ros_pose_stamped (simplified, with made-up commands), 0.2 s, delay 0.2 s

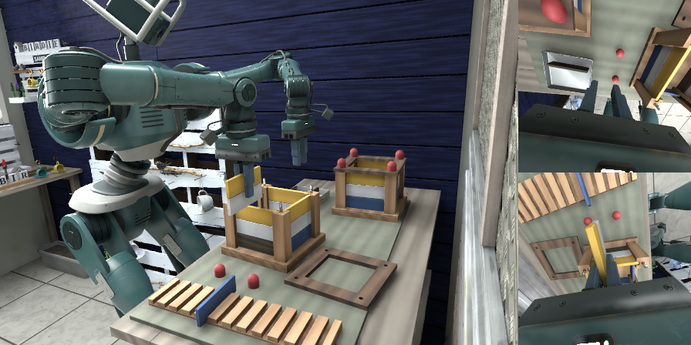R 418 -111 197, 1 0 -100, -100 6 -1, 8. L 412 212 188, 0 1 -100, -13 -99 -1, 26. Base. Camera 820 -773 451, -47 84 -27, 88 47 -6
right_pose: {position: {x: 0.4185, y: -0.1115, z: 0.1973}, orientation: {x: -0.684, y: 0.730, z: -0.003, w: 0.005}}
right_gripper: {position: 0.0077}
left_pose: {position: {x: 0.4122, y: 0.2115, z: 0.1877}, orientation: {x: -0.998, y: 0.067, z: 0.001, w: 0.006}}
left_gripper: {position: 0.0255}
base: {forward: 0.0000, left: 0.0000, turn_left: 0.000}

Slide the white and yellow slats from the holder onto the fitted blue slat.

right_pose: {position: {x: 0.3728, y: -0.0249, z: 0.2077}, orientation: {x: -0.669, y: 0.743, z: 0.000, w: 0.001}}
right_gripper: {position: 0.0000}
left_pose: {position: {x: 0.4124, y: 0.2114, z: 0.1879}, orientation: {x: -0.998, y: 0.068, z: 0.000, w: 0.005}}
base: {forward: 0.0001, left: 0.0000, turn_left: 0.000}
